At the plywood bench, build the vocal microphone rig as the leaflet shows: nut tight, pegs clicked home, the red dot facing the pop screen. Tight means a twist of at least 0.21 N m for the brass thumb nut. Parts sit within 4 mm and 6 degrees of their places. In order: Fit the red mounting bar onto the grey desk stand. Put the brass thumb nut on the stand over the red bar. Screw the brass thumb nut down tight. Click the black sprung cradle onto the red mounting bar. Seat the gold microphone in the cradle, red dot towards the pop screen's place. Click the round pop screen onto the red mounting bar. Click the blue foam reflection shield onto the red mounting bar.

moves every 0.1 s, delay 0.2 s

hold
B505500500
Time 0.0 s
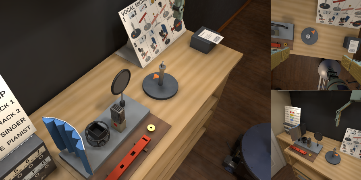C548 R552623458500600500562500578176e655481449

B515500500
B526500500
B527500501
hold
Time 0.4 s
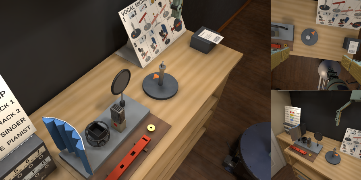C548 R548623462500600500562500578176e651481452

B503500506
B498500518
B499500536
B500500552
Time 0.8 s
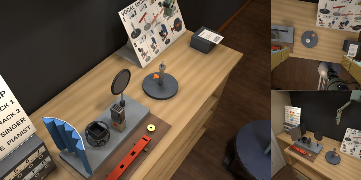C548 R544623460500600500561500580176e647481453

B500500564
B500500570
B500500571
B500500568
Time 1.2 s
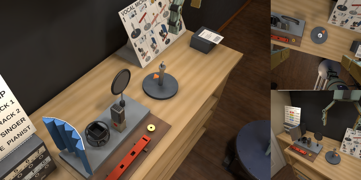C548 R544623430500600500546500589176e647481440

B500500560
B500500548
B500500532
hold
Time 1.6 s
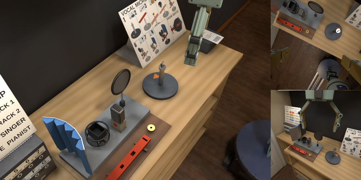C548 R549623399500600501530499595176e648481426

hold
hold
hold
hold
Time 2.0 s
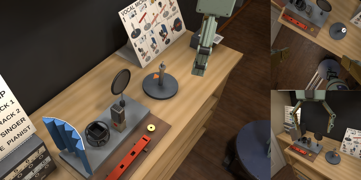C548 R550623395500600501528500596176e649481424

R494508496500496500493
R487517490500492500479
R478529484500487500500
R474535481500484500477
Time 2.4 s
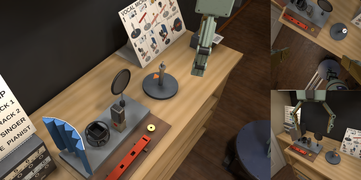C548 R548626393500600500523500597165e646483423

R472538479500483500500
R470540477500482501481
R471540477499482502500
R471540477499482502481
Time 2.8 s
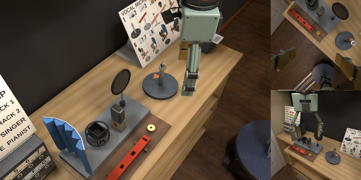C548 R537641385502600501499499600133e630493416

R470539477499482502500
R470540477499481502481
R470540478499481502500
R470540478499482502481
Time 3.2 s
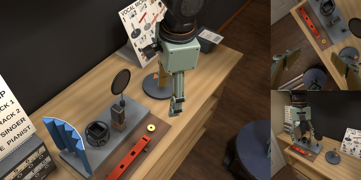C548 R525657376502600501473499596105e615506408

R470539477499482502500
R470540477499482502482
R470540477499482502500
R470540478498481502481
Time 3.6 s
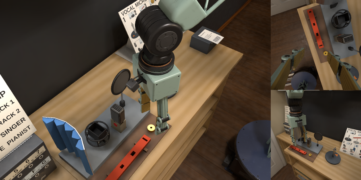C548 R513673367502600501449500586077e602522401

R470540477498481502500
R470540478499482503486
R474541480499484503500
R479540484499487503500
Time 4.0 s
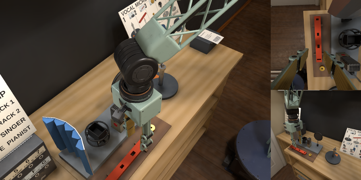C548 R500690358502600501429501570049e590540394

R487533491499493502500
R494524496499497502500
R499512499
hold
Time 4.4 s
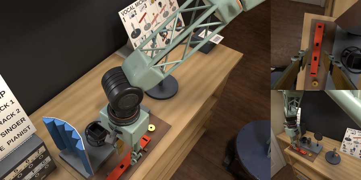C548 R495703353502600501421501561049e584553390

hold
hold
R499509501
R499517502500500501500
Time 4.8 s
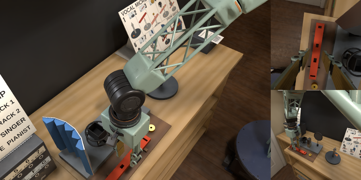C548 R495704353500600500420500561049e584552390

R500521502
R500516501
R500509500
hold
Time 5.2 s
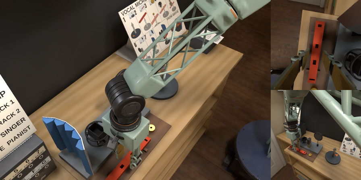C548 R495711354499600500420499561049e582556389

hold
R500500500500500500460
R500501500500500500460
R500500500500500500460
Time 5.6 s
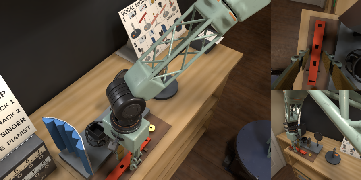C548 R495712354499600500420499561049e582556389

R500500500500500500460
R500500500500500500466
hold
R500499500
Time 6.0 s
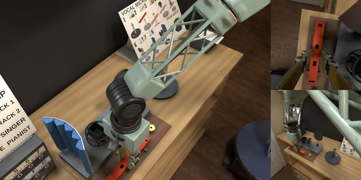C548 R495712354499600500421499561031e582556389

R500495500
R500490500
R500486500
R500487500
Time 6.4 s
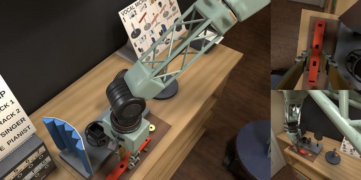C548 R495711354499600500420499561031e583555390

R500491500
hold
hold
hold
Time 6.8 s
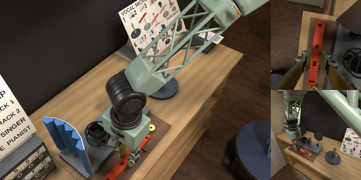C548 R495707354499600500421499561031e583553390

R500486500
R500472501
R502455503500502500500
R505448507500505500500
